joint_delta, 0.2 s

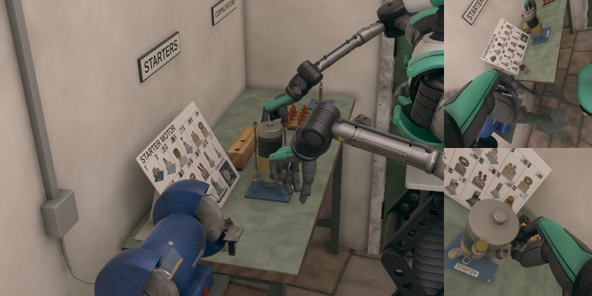R joints 94 71 -116 117 44 -49 69, 468 -266 176, 0 1 -100, 100 -2 0, 6, tips 15 37 124, 24 58 125, 6 59 125, -10 43 56, -22 42 51. L joints 101 120 -89 130 116 -72 -41, 273 371 343, 0 -1 -100, -64 77 -1, 24, tips 15 -27 124, 23 -67 125, 6 -66 125, -10 -41 66, -21 -39 60. Torso joints 392. Base. Camera 74 1404 956, 29 -85 -44, -95 -30 -5

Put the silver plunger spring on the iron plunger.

R486493498497480506514494t500511496i499496499m500494497r500500500l500500500 L500500500500500500500501t500500500i500500500m500500500l500500500 B500500500
